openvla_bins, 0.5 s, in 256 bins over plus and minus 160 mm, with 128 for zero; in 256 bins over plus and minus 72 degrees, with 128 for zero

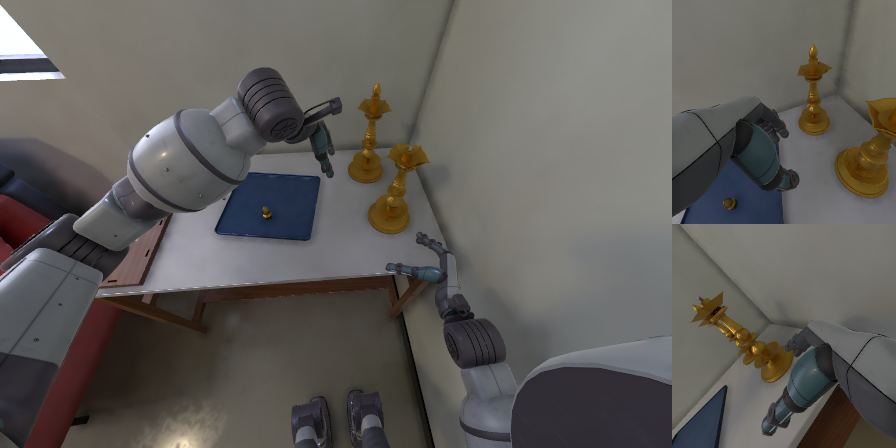R 201 79 626, -66 -35 66, 72 -52 45, 119, tips 21 -14 152, 30 130 154, 6 130 155. L -23 -171 601, 33 53 78, 10 81 -58, 63, tips 22 -15 154, 33 -98 155, 9 -98 155. Camera 650, 0 -57 -82

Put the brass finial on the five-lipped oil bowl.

128 128 128 128 128 128 255 128 128 128 128 128 128 128 128 128 54 159 170 126 111 129 129 128 127 128 128 127 128 128 128 127
